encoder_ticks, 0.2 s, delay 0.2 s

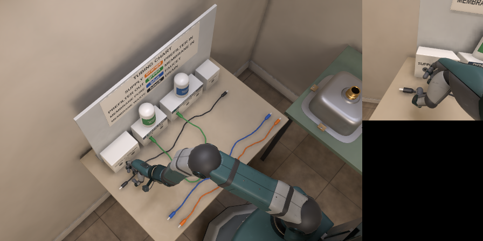R joints -28 64 102 -39 46, 587 318 835, 12 55 -82, 99 -12 6, 17, tips 17 24 106, 17 70 107, 6 43 74. Torso joints 733. Camera 147 403 2287, 32 -26 -91, -62 -79 1
1731,2782,3214,1608,2569,17,17,24,106,17,70,107,6,43,74,733

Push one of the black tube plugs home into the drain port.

1723,2820,3165,1643,2611,17,18,24,106,17,70,107,6,43,74,733
